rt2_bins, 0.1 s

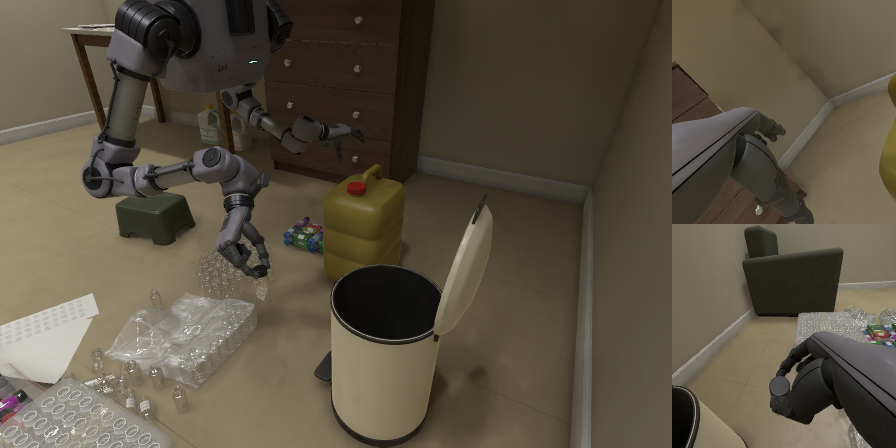R 366 -347 413, 64 -4 -77, -11 -99 -4, 12, tips 15 28 124, 22 65 125, 5 45 62, -12 42 56, -28 40 51. L 208 441 406, 20 49 -85, -49 -70 -52, 96, tips 15 12 123, 26 -105 124, 5 -106 125, -16 -106 122, -40 -102 103. Base. Camera 806 -847 896, -40 77 -50, 89 46 0

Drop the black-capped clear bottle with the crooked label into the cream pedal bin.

0 144 135 135 130 127 127 255 128 128 128 128 128 128 128 128 128 128 128 128 128 128 128 128 128 128 128 128 128 0 128 128 128 128 128 128 128 128 128 128 128 128 128 128 128 128 128 128
